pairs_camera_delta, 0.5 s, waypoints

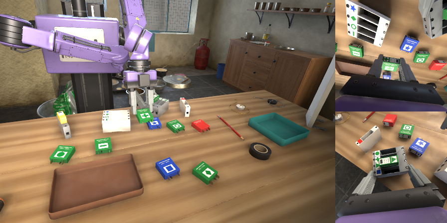R -79 -46 795, 55 83 12, -43 40 -81, 89. L -84 -8 624, 2 96 27, 90 -13 41, 44. Camera 382, 7 -88 -47

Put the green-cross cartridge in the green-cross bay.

R: position x=+0 y=+0 z=+0 grip=-11 | L: position x=+45 y=-93 z=+82 rotation rx=+43.5 ry=-33.2 rz=+19.0 grip=-14
